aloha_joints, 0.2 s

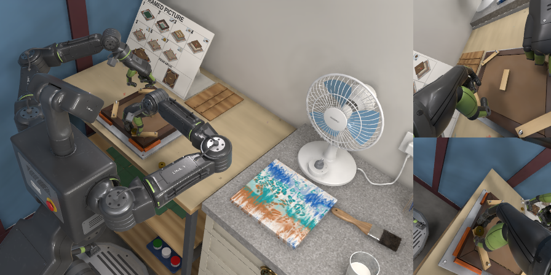R joints 99 15 -90 104 102 -53 -4, 355 117 64, 0 0 -100, -4 100 0, 29, tips 15 25 124, 24 68 125, 6 69 125, -10 41 66, -22 40 59. L joints 92 62 -72 102 99 -72 -7, 491 241 115, 0 0 -100, -68 73 0, 17, tips 16 -24 107, 17 -70 108, 6 -43 74, -10 -40 66, -21 -39 60. Torso joints 268. Base. Camera -358 -825 1191, 55 46 -70, 70 -71 8
[1.600, 1.085, -1.264, 1.774, 1.727, -1.251, -0.117, 0.18, 0.016, -0.024, 0.107, 0.017, -0.070, 0.108, 0.006, -0.043, 0.074, -0.010, -0.040, 0.066, -0.021, -0.039, 0.060, 1.734, 0.255, -1.573, 1.809, 1.775, -0.929, -0.070, 0.30, 0.015, 0.025, 0.124, 0.024, 0.068, 0.125, 0.006, 0.069, 0.125, -0.010, 0.041, 0.066, -0.022, 0.040, 0.059, 0.268, 0.000, 0.000, 0.000]

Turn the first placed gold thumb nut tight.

[1.600, 1.085, -1.264, 1.774, 1.728, -1.251, -0.117, 0.19, 0.016, -0.024, 0.107, 0.017, -0.070, 0.107, 0.006, -0.044, 0.074, -0.010, -0.040, 0.066, -0.021, -0.039, 0.060, 1.633, 0.191, -1.470, 1.641, 1.974, -1.127, -0.589, 0.30, 0.015, 0.025, 0.124, 0.023, 0.069, 0.125, 0.007, 0.068, 0.125, -0.010, 0.041, 0.066, -0.021, 0.040, 0.059, 0.268, 0.000, 0.000, 0.000]
